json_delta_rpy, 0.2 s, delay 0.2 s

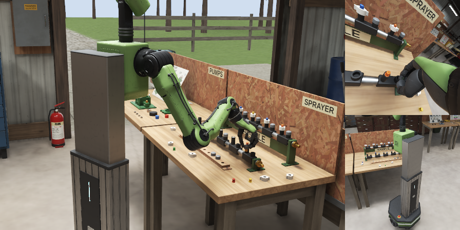R 466 -377 113, 0 1 -100, 59 -81 -1, 17, tips 15 32 124, 24 63 125, 6 65 125, -10 43 56. Base. Camera -1108 -1278 743, 73 63 -27, 66 -75 2

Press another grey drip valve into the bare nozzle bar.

{"arm": {"position": {"x": 1.9, "y": -2.8, "z": -0.2}, "rotation": {"roll": -0.3, "pitch": -0.3, "yaw": -0.5}, "grip": 0.02}}
